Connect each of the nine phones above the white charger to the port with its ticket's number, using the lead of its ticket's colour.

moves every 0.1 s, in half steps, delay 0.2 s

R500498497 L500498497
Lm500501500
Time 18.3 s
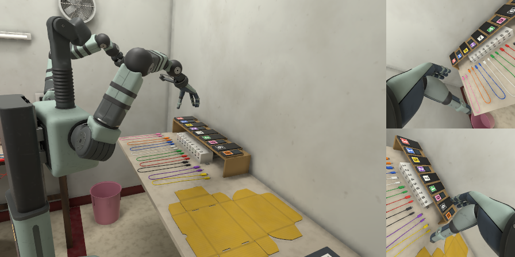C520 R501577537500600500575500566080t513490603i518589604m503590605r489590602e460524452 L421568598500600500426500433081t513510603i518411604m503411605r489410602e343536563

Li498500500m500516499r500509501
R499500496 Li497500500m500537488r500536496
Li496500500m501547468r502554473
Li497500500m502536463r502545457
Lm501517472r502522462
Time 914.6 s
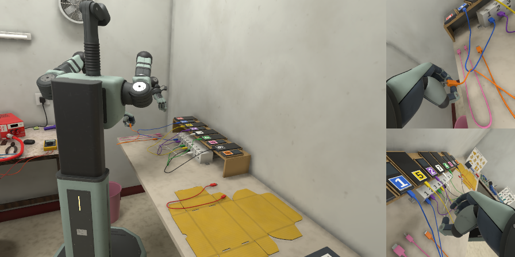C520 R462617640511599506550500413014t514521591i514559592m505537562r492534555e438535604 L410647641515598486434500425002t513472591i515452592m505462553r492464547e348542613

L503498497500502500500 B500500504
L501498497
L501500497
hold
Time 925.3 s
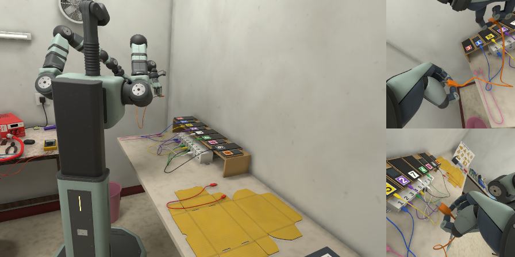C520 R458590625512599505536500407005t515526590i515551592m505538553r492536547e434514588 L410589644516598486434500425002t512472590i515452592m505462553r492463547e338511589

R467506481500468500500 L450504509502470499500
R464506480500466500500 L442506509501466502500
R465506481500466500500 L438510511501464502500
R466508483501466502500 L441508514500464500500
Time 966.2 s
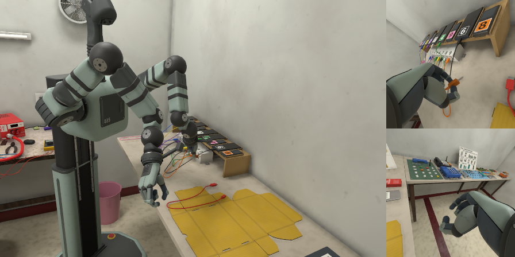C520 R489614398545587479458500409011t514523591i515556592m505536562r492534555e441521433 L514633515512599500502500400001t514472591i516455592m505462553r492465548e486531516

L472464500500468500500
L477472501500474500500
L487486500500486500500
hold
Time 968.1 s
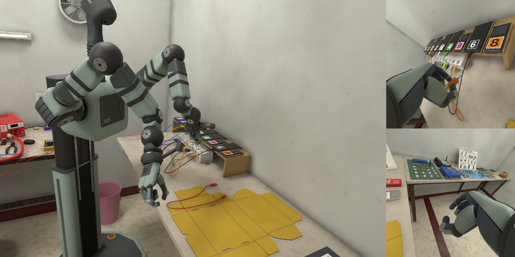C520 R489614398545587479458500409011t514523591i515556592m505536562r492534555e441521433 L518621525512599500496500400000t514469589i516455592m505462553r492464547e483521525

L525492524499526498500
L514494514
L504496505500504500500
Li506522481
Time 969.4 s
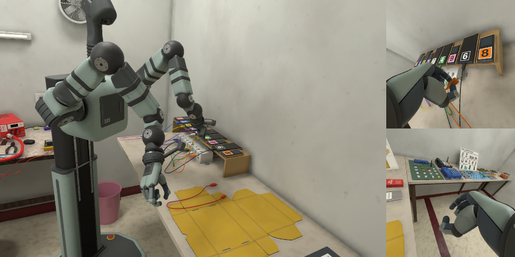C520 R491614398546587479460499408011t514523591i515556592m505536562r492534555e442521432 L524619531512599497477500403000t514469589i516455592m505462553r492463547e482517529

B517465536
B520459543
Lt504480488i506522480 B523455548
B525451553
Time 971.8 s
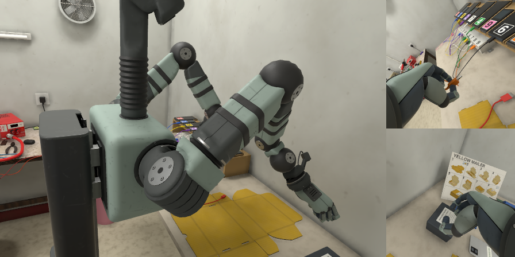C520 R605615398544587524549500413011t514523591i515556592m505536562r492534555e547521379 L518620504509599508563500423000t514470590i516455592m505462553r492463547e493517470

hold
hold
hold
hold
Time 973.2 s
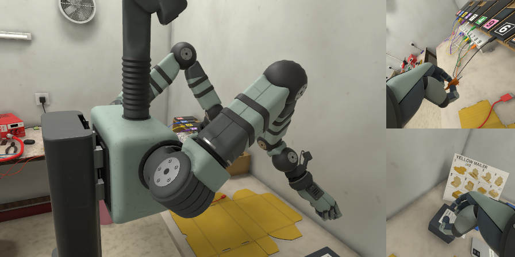C520 R606614398543587525550500414011t514523591i515556592m505536562r492534555e550521379 L518620504509599508564500424000t514470590i516455592m505462553r492463547e494517469

L520530534497506505500
L529540545494510507500
L537548555494512509500
L544550561493512511500i506522478
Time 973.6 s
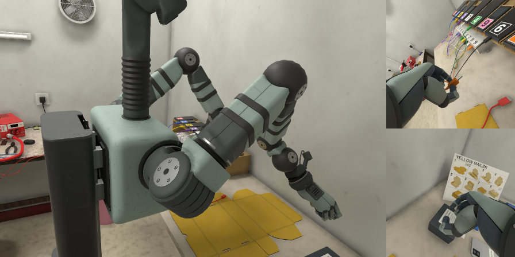C520 R606614398543587525550500414011t514523591i515556592m505536562r492534555e550521379 L521625509507600506562500422000t514470590i516455592m505462553r492463547e497522471

L549542555495510509500
L550532545498508506500
L544524535499504502500
L538516527
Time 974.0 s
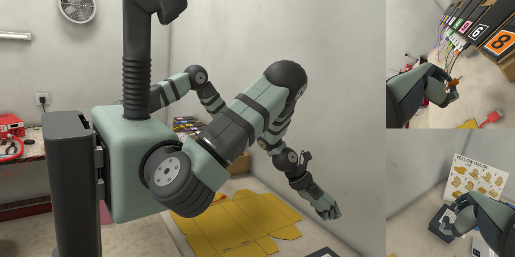C520 R606614399543587525550499414011t514523591i515556592m505536562r492534555e550521379 L531635522499600501556501417000t514470590i516456592m505462553r492463547e506535474

L528510518
L520506512
L509502505
hold
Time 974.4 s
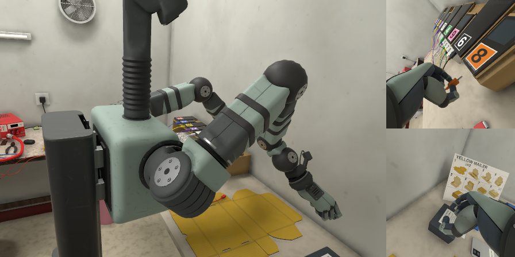C520 R606614398543587525550500414011t514523591i515556592m505536562r492534555e550521379 L539639528499600500555501416000t514470590i516456592m505462553r492463547e511546474

hold
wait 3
L501498504501500496500
L504498509502500494500
L506498510504500493500
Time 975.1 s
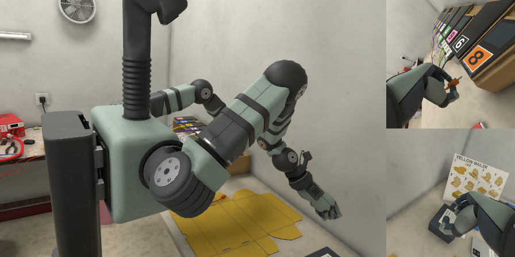C520 R606614398543587525550500414011t514523591i515556592m505536562r492534555e550521379 L540639528499600501555501416000t514470590i516456592m505462553r492463547e511548474

L506498508504500493500
L503498503
hold
hold
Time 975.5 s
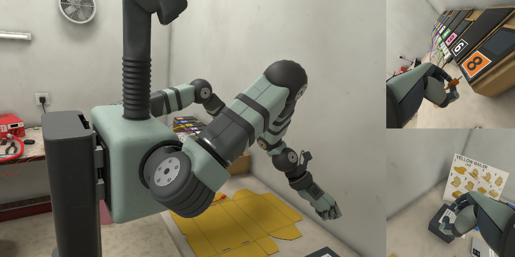C520 R606614398543587525550500414011t514523591i515556592m505536562r492534555e550521379 L542639530504600503555500416000t514470590i516456592m505462553r492463547e511548475

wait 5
L498498499501500498500t504480490i506522477
L498498499503504497500
L501498498503504495500
L502498499
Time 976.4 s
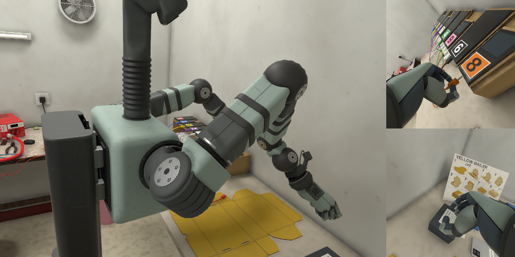C520 R606614398543587525550500414011t514523591i515556592m505536562r492534555e550521379 L542639531505600503555500416000t514470590i516456592m505462553r492463547e511547475

L502498501
L502498501
L504498501
L501500502
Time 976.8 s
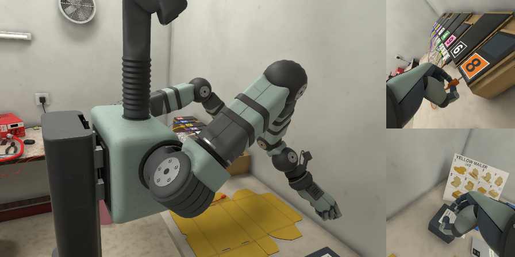C520 R606614398543587525550500414011t514523591i515556592m505536562r492534555e550521379 L543639531507600504553500415000t513470590i516456592m505462553r492463547e510547476

hold
L502498501
L502496499
L503494497
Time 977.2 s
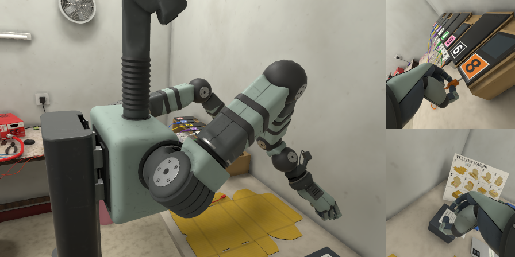C520 R606614398543587525550500414011t514523591i515556592m505536562r492534555e550521379 L543639531507600504553500415000t512470590i516456592m505462553r492463547e510547476

hold
L500498500
L501500502
L501500502t509480490
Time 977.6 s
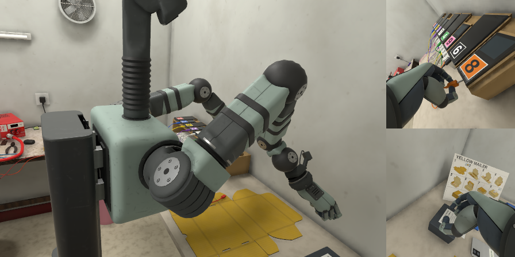C520 R606614398543587525550500414011t514523591i515556592m505536562r492534555e550521379 L544639531507600504553500415000t511470590i516456592m505462553r492463547e510547475

L504498501
L504498501
L506498502
L506500502
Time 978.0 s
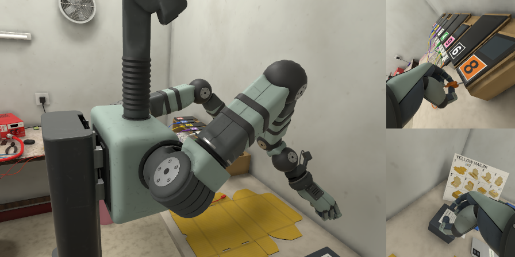C520 R606614398543587525550500414011t514523591i515556592m505536562r492534555e550521379 L544639531507600504553500415000t509469589i516456592m505462553r492463547e511548475

L504500501
L502498501
Lt514481491
hold
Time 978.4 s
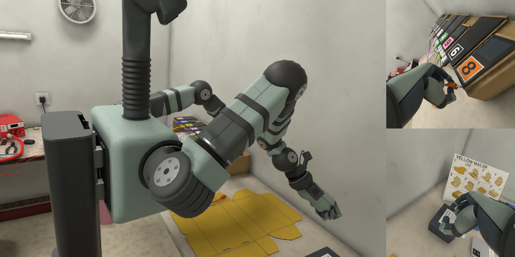C520 R606614398543587525550500414011t514523591i515556592m505536562r492534555e550521379 L545639532507600504553500415000t507469589i516457592m505462553r492463547e511549475

hold
hold
Lt515480490
hold
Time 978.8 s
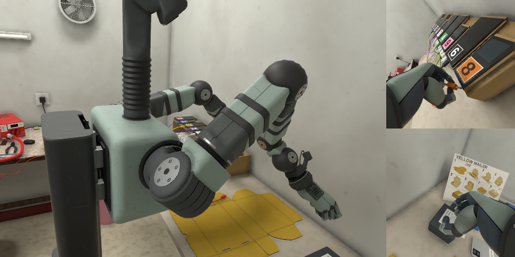C520 R606614398543587525550500413011t514523591i515556592m505536562r492534555e550521379 L545639532507600504553500415000t507469589i516458592m505462553r492463547e511549475

hold
hold
hold
hold
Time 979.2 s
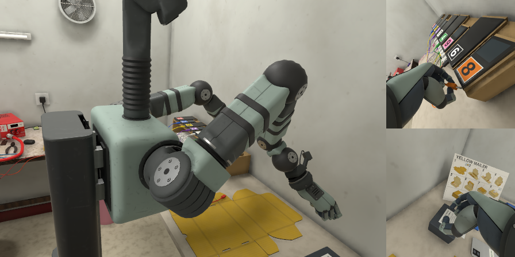C520 R606614398543587525550500414011t514523591i515556592m505536562r492534555e550521379 L545639532507600504553500415000t507469589i516458592m505462553r492463547e511549475

hold
hold
hold
hold
Lt516479489i506519479
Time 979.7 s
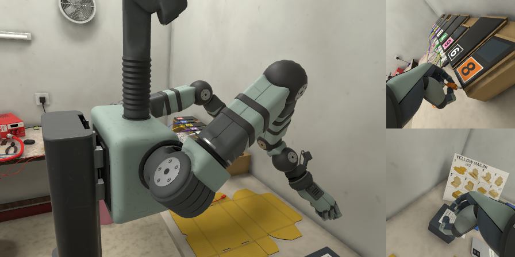C520 R606614398543587525550500414011t514523591i515556592m505536562r492534555e550521379 L545639532507600504553500415000t507469589i516458592m505462553r492463547e511549475

hold
hold
L498498499
hold
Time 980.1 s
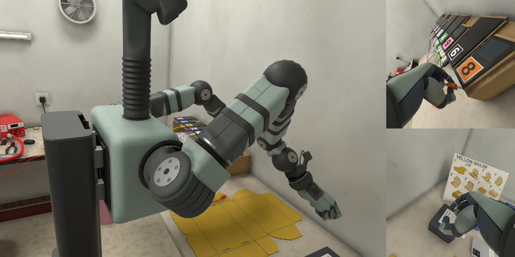C520 R606614398543587525550500414011t514523591i515556592m505536562r492534555e550521379 L545639532507600504553500415000t507469589i516457592m505462553r492463547e511549475

hold
hold
hold
hold
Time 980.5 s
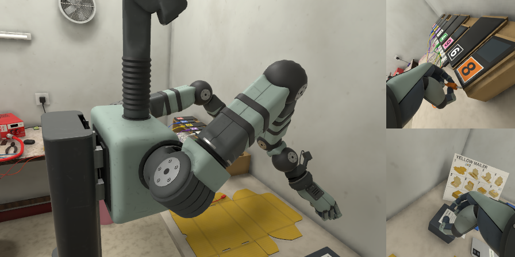C520 R606614398543587525550500414011t514523591i515556592m505536562r492534555e550521379 L545639532507600504553500415000t507469589i516457592m505462553r492463547e511549475

hold
Lt516479488i506519480
hold
hold
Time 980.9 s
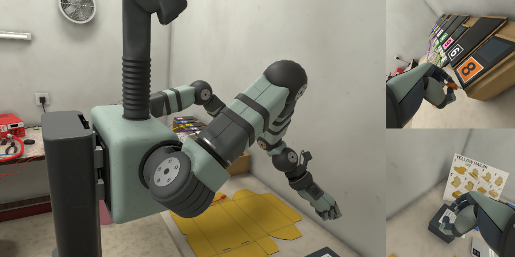C520 R606614398543587525550500414011t514523591i515556592m505536562r492534555e550521379 L545639532507600504553500415000t507469589i516457592m505462553r492463547e511549475

hold
hold
L497498497
L493498496t515482491i504517484
L487498494t515485493i504514487
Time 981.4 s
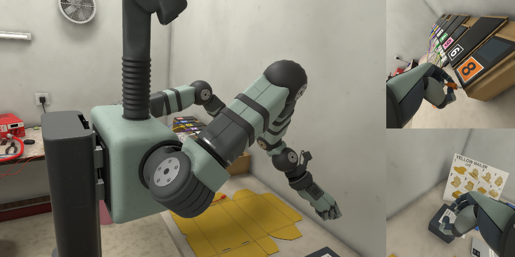C520 R606614398543587525550500414011t514523591i515556592m505536562r492534555e550521379 L545639532507600504553500415000t507469589i516457592m505462553r492463547e511549475

L483498493t513487495i503513489
L486498492t511488495i503512490
L488498492t508489495i503510492
L489500495t501488494i502510494
